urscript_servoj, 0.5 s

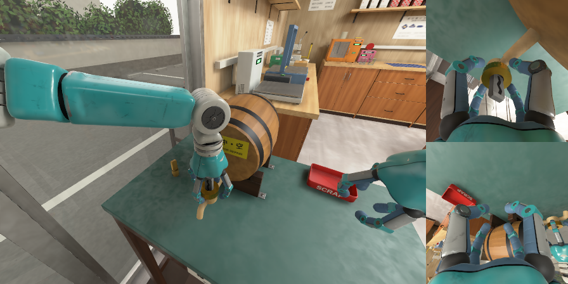R joints 32 63 -60 137 34 -81 14, 344 -254 213, 39 3 -92, 39 90 20, 40, tips 0 -26 123, 27 0 123, 0 27 123, -27 0 123. L joints 61 13 -77 70 64 -76 -141, 434 20 124, 0 -1 -100, 87 -50 0, 58, tips 0 36 123, 35 0 123, 0 -36 123, -36 0 123. Torso joints 654. Base. Head 2 34. Camera 162 2 451, 83 3 -56, 3 -100 0
servoj([0.5616, 1.0911, -1.0478, 2.3875, 0.5981, -1.4164, 0.2380]) # right
rq_move(175) # right
set_thumb([0.000, -0.026, 0.123]) # right
set_index([0.027, 0.000, 0.123]) # right
set_middle([0.000, 0.027, 0.123]) # right
set_ring([-0.027, 0.000, 0.123]) # right
servoj([1.0731, 0.2266, -1.3442, 1.2166, 1.1241, -1.3350, -2.4537]) # left
rq_move(138) # left
set_thumb([0.000, 0.036, 0.123]) # left
set_index([0.035, 0.000, 0.123]) # left
set_middle([0.000, -0.036, 0.123]) # left
set_ring([-0.036, 0.000, 0.123]) # left
set_torso([0.654])
set_base([0.000, 0.000, 0.0000])
set_head([0.0333, 0.5921])

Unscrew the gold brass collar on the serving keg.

servoj([0.5613, 1.0914, -1.0478, 2.3884, 0.5976, -1.4166, 0.2384]) # right
set_thumb([0.000, -0.027, 0.124]) # right
servoj([1.0708, 0.2279, -1.3446, 1.2232, 1.1195, -1.3363, -2.4391]) # left
rq_move(195) # left
set_thumb([0.000, 0.020, 0.120]) # left
set_index([0.017, 0.000, 0.119]) # left
set_middle([0.000, -0.017, 0.119]) # left
set_ring([-0.017, 0.000, 0.119]) # left
set_base([0.000, 0.000, 0.0003])
set_head([0.0344, 0.5907])
